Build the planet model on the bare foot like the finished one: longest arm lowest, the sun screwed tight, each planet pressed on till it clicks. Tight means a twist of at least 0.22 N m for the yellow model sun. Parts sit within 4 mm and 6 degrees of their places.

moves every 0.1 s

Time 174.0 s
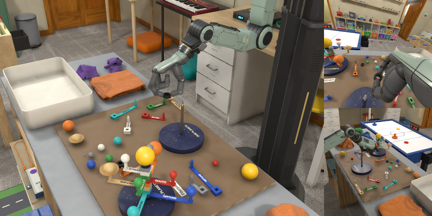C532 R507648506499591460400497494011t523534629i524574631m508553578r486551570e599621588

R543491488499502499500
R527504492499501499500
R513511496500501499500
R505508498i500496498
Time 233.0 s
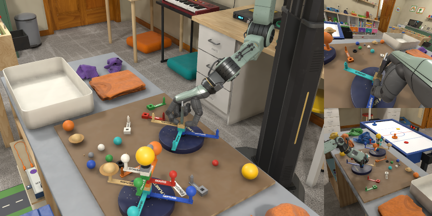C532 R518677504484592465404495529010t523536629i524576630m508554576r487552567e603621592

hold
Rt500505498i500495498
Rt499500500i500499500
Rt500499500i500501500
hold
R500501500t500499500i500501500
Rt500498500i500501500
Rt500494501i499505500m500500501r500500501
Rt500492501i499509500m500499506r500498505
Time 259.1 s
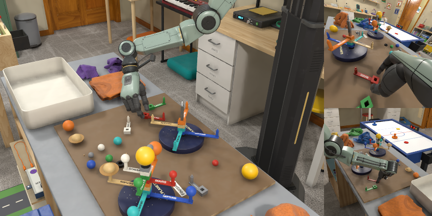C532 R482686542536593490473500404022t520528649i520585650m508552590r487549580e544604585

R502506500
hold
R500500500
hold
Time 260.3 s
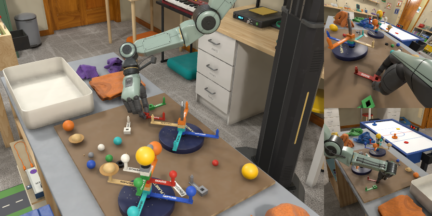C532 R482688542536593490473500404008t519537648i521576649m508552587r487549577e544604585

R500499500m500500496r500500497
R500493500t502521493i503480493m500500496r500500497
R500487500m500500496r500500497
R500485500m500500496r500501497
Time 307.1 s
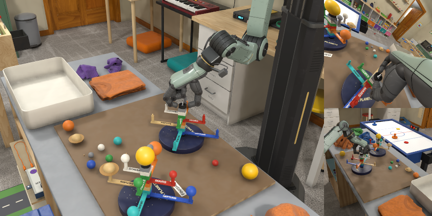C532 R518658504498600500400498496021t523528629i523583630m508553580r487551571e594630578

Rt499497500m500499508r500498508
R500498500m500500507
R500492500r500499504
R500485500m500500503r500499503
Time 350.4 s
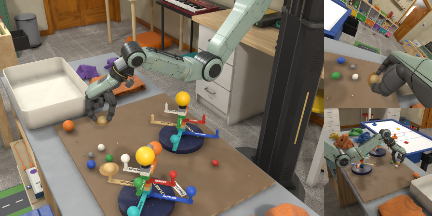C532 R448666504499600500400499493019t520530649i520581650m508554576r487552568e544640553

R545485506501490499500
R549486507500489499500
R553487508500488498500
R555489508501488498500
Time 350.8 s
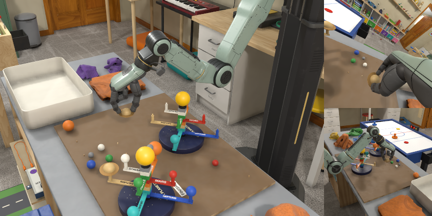C532 R471660507499600500403499476019t520530649i520581650m508554576r487552568e556650559

R554492508501489499500
R549495507500490499500
R537498505500492498500
R524500503500495498500
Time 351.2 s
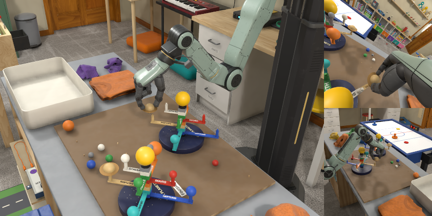C532 R490658510499600499407499463019t520530649i520581650m508554576r487552568e568657564

R510501501
R502500500501499499500
hold
R500500500500500499500
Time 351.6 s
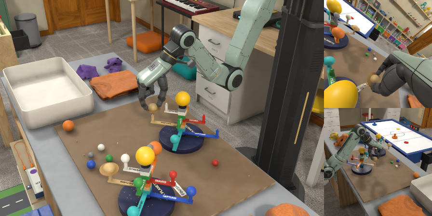C532 R491658510500600500408500462019t520530649i520581650m508554576r487552568e569658565

hold
R500501500
R499503499
R499505499
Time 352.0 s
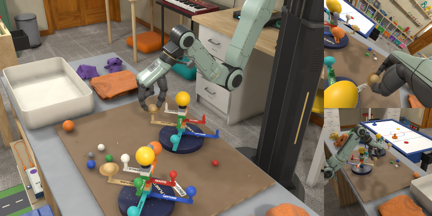C532 R491659510500600500408500462019t520530649i520581650m508554576r487552568e569658565

R500505499
R500504500
R500504500
R500503500
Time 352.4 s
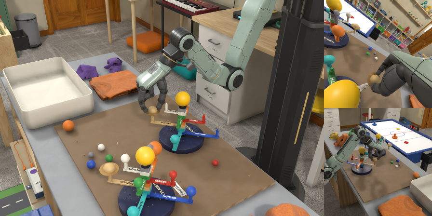C532 R491661510500600500408500462019t520530649i520581650m508554576r487552568e570658565

hold
hold
R500502500
R500503500t501516496i502485496m500499501r500499501
R500503500t502526492i504475492m500499502
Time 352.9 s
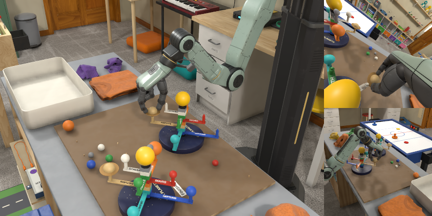C532 R491661510500600500408500462018t520530649i520581650m508554576r487552568e570658566

R500504500t503530490i505471490m500500501
R500507500m500501500
R500510500m500501499r500500499
R500513500
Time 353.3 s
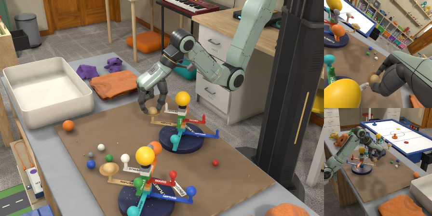C532 R491661510499600499408499462018t520530649i520581650m508554577r487551568e570658566

R500515500
hold
hold
R500507500
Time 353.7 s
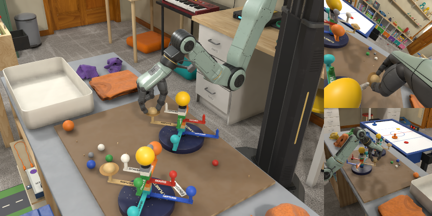C532 R491662510499600499407498462016t520532648i520581650m508554576r487551568e571659566

R501501500
R501498500
R501495500
hold
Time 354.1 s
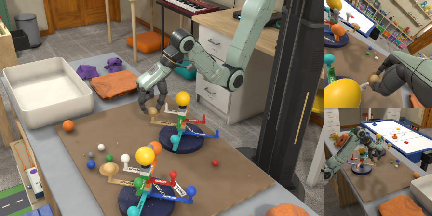C532 R491662510500600500407500462015t520533648i520581650m508554576r487551568e570659566

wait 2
Rt503526491
Rt501518495i503479494m500499502r500499502
R500496500t500503499i501494498m500500507r500497507
Rt500493501i500504500m500499511r500497509
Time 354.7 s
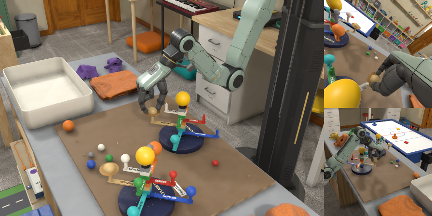C532 R491661510500600500408500462014t520533648i520580650m508554579r487550570e570658566

Rt499491501i499507500m500499509r500498508
Rr500500506
Rt500496500m500500502
Rm500500502
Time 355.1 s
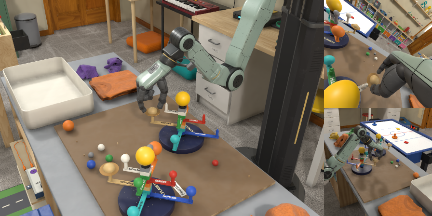C532 R491660510500600500408500462025t519525649i520587650m508553588r487548579e570658565

R501499500
R500490500
R497481498
R482483488500501500500
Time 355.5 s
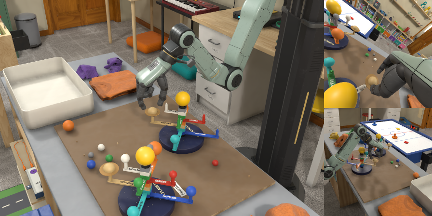C532 R491656510500600500408500462026t519525648i519588650m508552589r487548580e567657564

R465491476500503500500
R456500469500504500500
R453506467500504500500
R455510469500504501500
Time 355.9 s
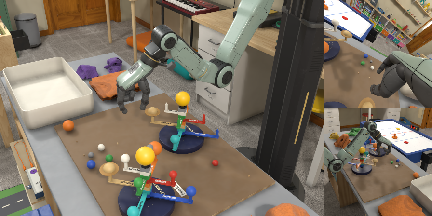C532 R473655497501600500406501467026t519525648i519588650m508552590r487548580e555647554

R458513471500504501500
R461515472499503501500
R464517474499503502500
R466519477499503502500
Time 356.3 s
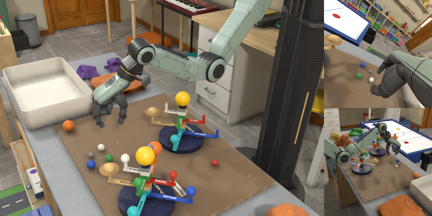C532 R455661485501600501404502472026t519525648i519588650m508552590r487548580e545637546

R471519479499503502500
R475518482499503502500
R477519484499503501500
R480520486499502501500
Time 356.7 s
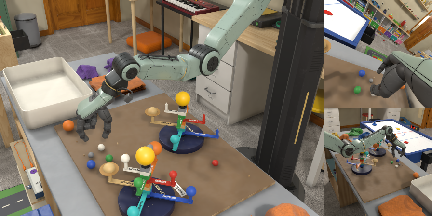C532 R443670476501600500403501476026t519525648i519588650m508552590r487548580e538626540

R486522490499502502500
R493519495
R498510498500501501500
hold
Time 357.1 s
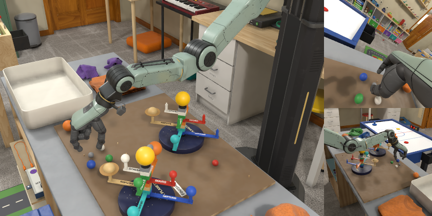C532 R439677473500600500402500478026t519525648i519588650m508552590r487548580e535622537

hold
hold
R501506494
R503511487
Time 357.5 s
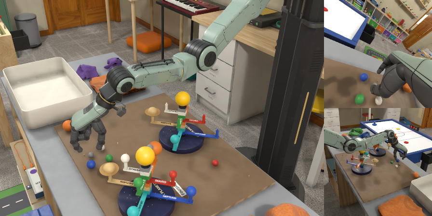C532 R439678472500600500402500479026t519525648i519588650m508552590r487548580e535621537

R504515483
R503516482
R503515487
R502511494
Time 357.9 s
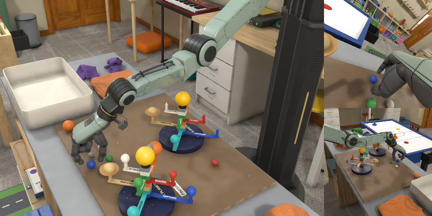C532 R441685465500600501402500478026t519525648i519588650m508552590r487548580e534614531

R500506498
R500502500
R500500500
hold
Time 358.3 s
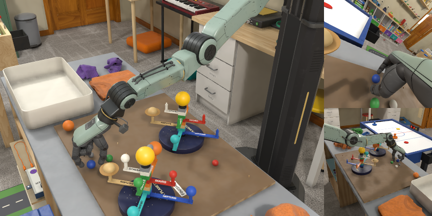C532 R441687465500600500402500478026t519525648i519588650m508552590r487548580e534613531

hold
Rt500502500i500499500
Rt500505500i500496500
Rt500508500i501492500
Rt500510500i501490500
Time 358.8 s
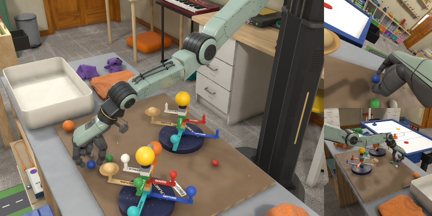C532 R441687465500600500402500478017t519531648i520582650m508552590r487548580e534613531

Rt500499500i500498500
Rt500503499i500497499m500500498r500500498
Rt501508498i501493498m500499496r500500496
Ri501492498m500500496
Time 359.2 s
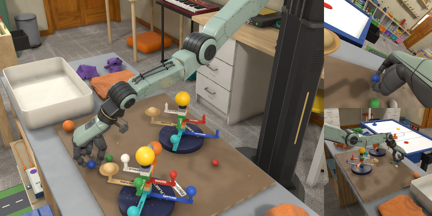C532 R441687465500600500402500478011t520535648i521578649m508552587r487548577e534613531

R500499500m500500496r500500496
R500493500t500506499m500500496r500500497
R500488500m500500496r500500497
R500485501i501494499m500500496r500501497
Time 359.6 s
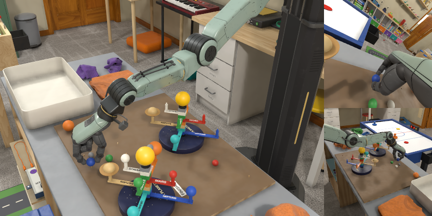C532 R441683465500600500402500478011t520535648i521578649m508552582r487548573e534614531

R500485500m500500496r500501497
R500490500
Rt501507499i501493499m500501497r500501497
hold
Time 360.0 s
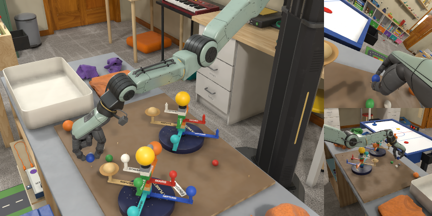C532 R441680465500600500402500478011t520535648i521578650m508553577r487550569e535615532

R500500500
R501498500t500508498i501491498m500501499r500502498
R504490500500497500500
R509483501500494500500
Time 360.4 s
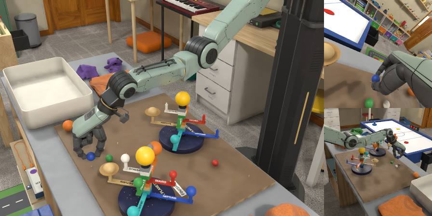C532 R442678465500600500403500477012t519535648i521578650m508554576r487552567e535617532

R516483502500492500500
R523486502500491500500
R527488502500491499500
R530488503500491499500
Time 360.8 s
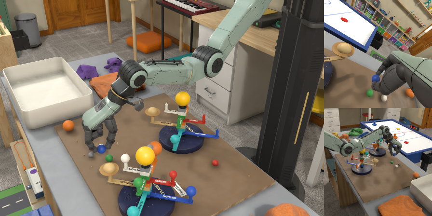C532 R451671466499600500407499464012t519535648i521577650m508554576r487552567e542628537

R537488503500490499500
R543488504500489499500
R547486504501487499500
R552485504501485499500
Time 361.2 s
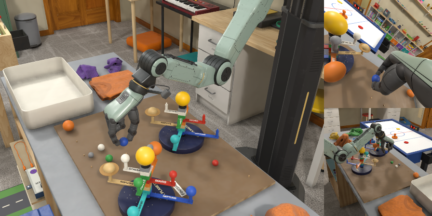C532 R472664468499600500416499446012t519535648i521577650m508554576r487552567e551639542

R555485504500485499500
R557485505501485499500
R558485506501484499500
R557486507501484498500
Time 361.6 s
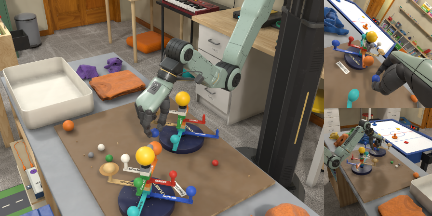C532 R497657471498600500431499428012t519535648i521577650m508554576r487552567e562648547

R557488509501484498500
R558490512501483498500
R557495516500483498500
R555500521500483499500
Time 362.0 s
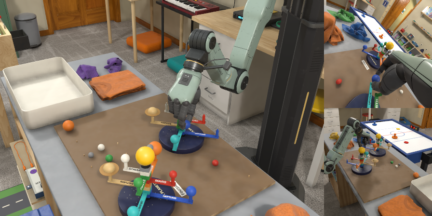C532 R523653477499600499451499413012t519535648i521577650m508554576r487552567e572655553

R553506527501483499500
R549512532501483498500
R544518533501484498500
R539523532501484499500
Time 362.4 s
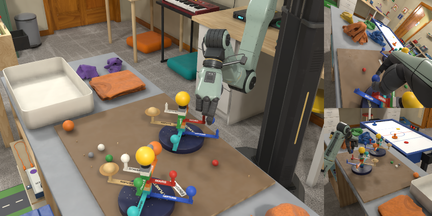C532 R544659491499600499474499403012t519535648i521577650m508554576r487552567e584662567

R529524524501487499500
R516523513501491498500
R506517504501494498500
hold
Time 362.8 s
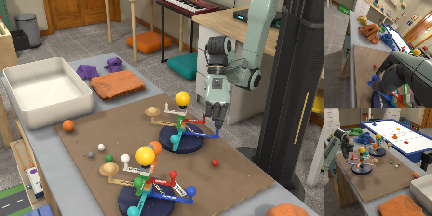C532 R550667496500600500486500401012t519535648i521577650m508554576r487552567e591665577

R500501500
R500500501500500500500
hold
R500500500t502508498
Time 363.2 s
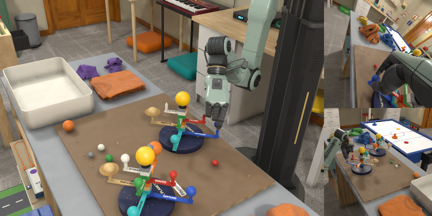C532 R550667497500600500487500401012t519535648i521577650m508554576r487552567e591665578

R500501499
R499503499
R499505499
R499505500
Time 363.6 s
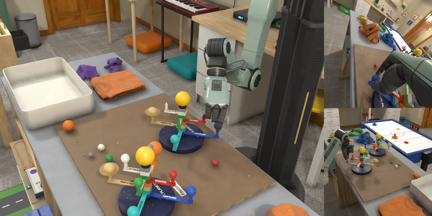C532 R550669496500600500487500401012t520535648i521577650m508554576r487552567e592665578

R500504500
R500503500
R500502500
R500501500
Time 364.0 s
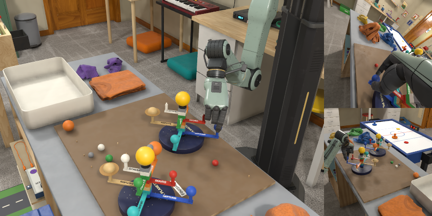C532 R550670496500600500487500401012t520535648i521577650m508554576r487552567e592665579

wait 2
R500501500t500511497i502489497r500499501
R500503500t501520494i503480493m500499501r500499502
R500503500t502528491i505472490
R500504500r499500500
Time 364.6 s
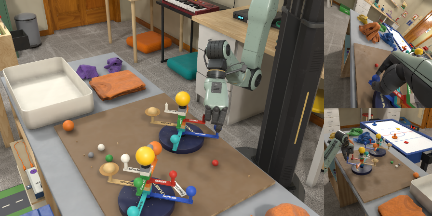C532 R550671496500600500487500401010t520536648i521577649m508553577r487551569e593665579

R500507500t503528490m500501499
R500510500
R501512501
R501513500
